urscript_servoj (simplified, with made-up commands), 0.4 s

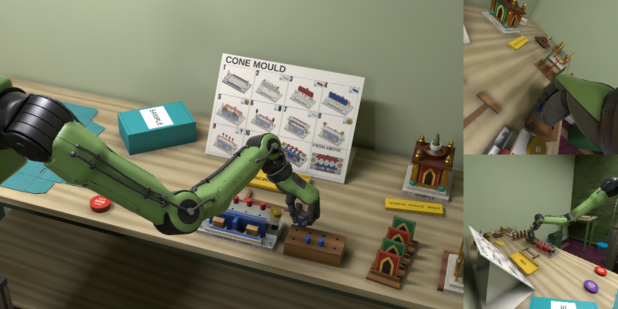R joints 25 39 71 -87 62, 503 -557 61, -8 -2 -100, 21 -98 0, 7, tips 15 34 125, 24 56 126, 7 56 126, -10 41 62. Torso joints 719. Base. Camera -752 -995 1180, 73 37 -57, 45 -89 1
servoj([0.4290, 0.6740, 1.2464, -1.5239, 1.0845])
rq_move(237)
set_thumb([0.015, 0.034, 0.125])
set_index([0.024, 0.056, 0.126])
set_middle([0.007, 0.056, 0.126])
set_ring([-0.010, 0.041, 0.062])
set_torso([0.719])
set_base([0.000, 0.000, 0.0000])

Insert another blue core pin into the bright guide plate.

servoj([0.4509, 0.6843, 1.2722, -1.5871, 1.0960])
rq_move(255)
set_thumb([0.016, 0.040, 0.123])
set_index([0.023, 0.053, 0.125])
set_middle([0.006, 0.053, 0.125])
set_base([0.000, 0.000, -0.0003])
